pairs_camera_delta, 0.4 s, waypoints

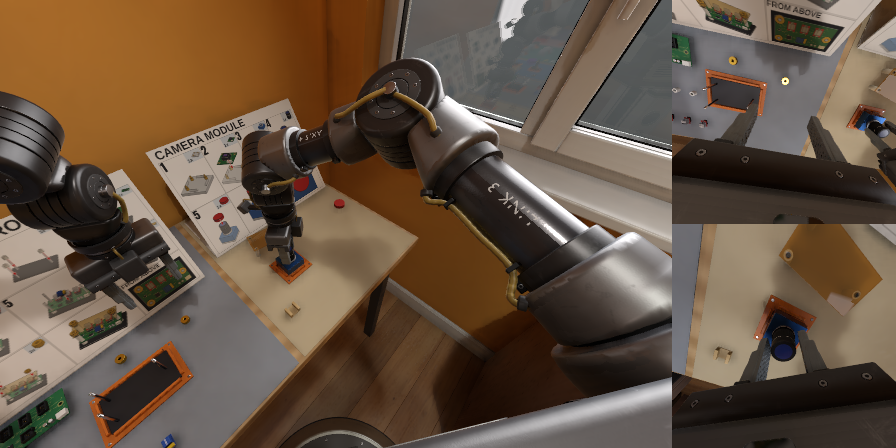R -121 70 667, 0 69 73, 6 -73 68, 39. L -325 111 472, 0 69 72, 68 -53 51, 70. Base. Camera 591, 0 -69 -73

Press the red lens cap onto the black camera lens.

R: position x=+0 y=+0 z=-1 rotation rx=-0.1 ry=-17.7 rz=-18.6 grip=-12 | L: position x=+0 y=+0 z=+0 | base forward=+0 left=+0 turn_left=+0.0
